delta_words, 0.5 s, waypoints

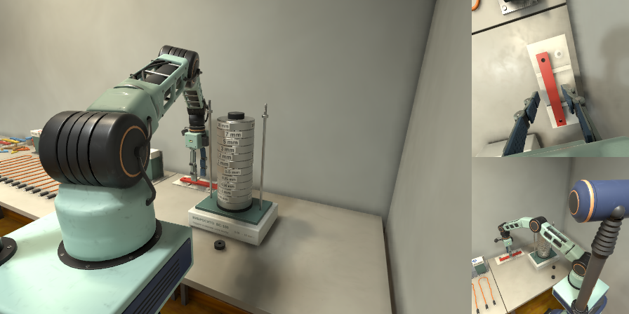R -150 402 1015, 0 100 -1, 44 0 90, 55. Base. Camera 465, 0 31 95, 100 -2 0

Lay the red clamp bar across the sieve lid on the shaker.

R right 3 down 23 away 2
